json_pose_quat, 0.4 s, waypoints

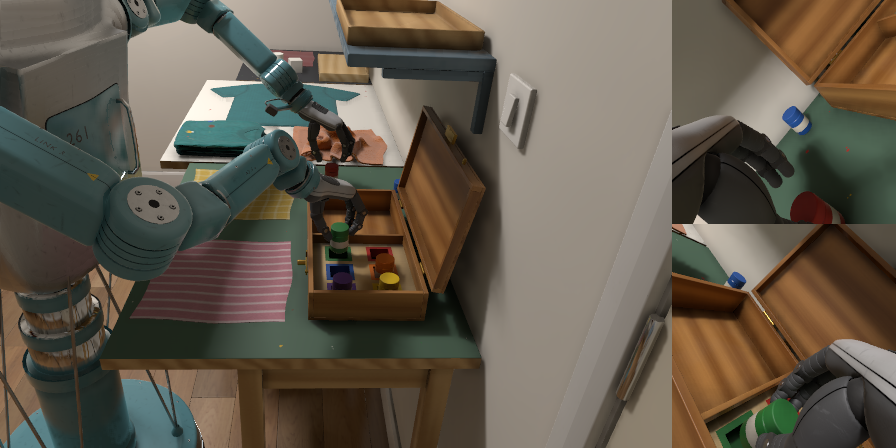R 519 122 77, 14 9 -99, 80 58 17, 26, tips 15 27 124, 22 68 125, 4 69 125. L 450 473 74, 17 -1 -98, -98 7 -17, 46, tips 15 -16 125, 21 -77 126, 4 -77 125. Base. Camera 618 -725 583, -11 86 -50, 99 15 5
{"right": {"position": [0.519, 0.122, 0.077], "rotation": [0.041, 0.454, 0.887, 0.073], "gripper": 0.026, "thumb": [0.015, 0.027, 0.124], "index": [0.022, 0.068, 0.125], "middle": [0.004, 0.069, 0.125]}, "left": {"position": [0.450, 0.473, 0.074], "rotation": [0.061, -0.679, 0.729, -0.063], "gripper": 0.046, "thumb": [0.015, -0.016, 0.125], "index": [0.021, -0.077, 0.126], "middle": [0.004, -0.077, 0.125]}, "base": [0.000, 0.000, 0.000]}

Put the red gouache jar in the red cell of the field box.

{"right": {"position": [0.518, 0.122, 0.054], "rotation": [0.039, 0.454, 0.888, 0.060], "gripper": 0.012, "thumb": [0.016, 0.033, 0.122], "index": [0.021, 0.064, 0.124], "middle": [0.004, 0.067, 0.124]}, "left": {"position": [0.450, 0.472, 0.045], "gripper": 0.032, "thumb": [0.015, -0.026, 0.125], "index": [0.021, -0.068, 0.126], "middle": [0.004, -0.069, 0.125]}}
